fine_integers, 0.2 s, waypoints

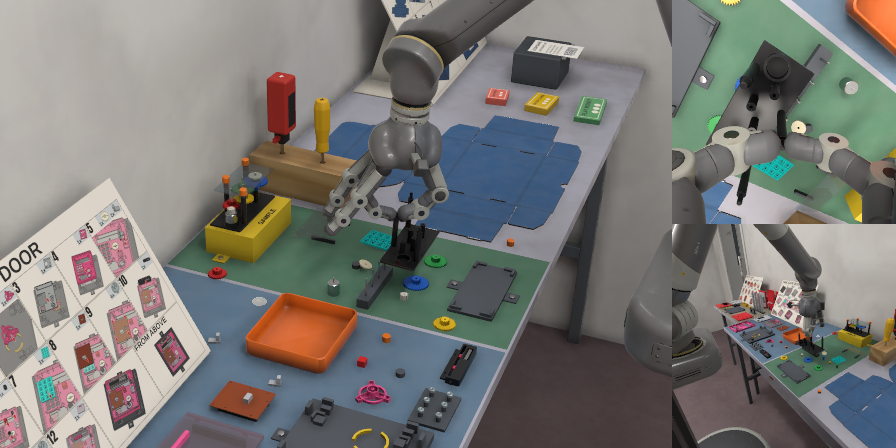R 573 -36 128, 7 4 -100, 81 58 8, 2, tips 0 -15 158, 30 106 171, 0 10 160, -30 101 174. Base. Camera -36 1360 1002, 39 -77 -50, -89 -46 1
57263,-3597,12763,14173,27514,998,161,0,-1463,15786,3034,10630,17142,0,1028,15979,-3034,10085,17354,0,0,0

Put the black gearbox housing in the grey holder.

51560,-5172,12757,14430,27507,938,0,0,-576,15256,3034,10855,17034,0,-266,15155,-3034,9589,17556,-16,-1,0
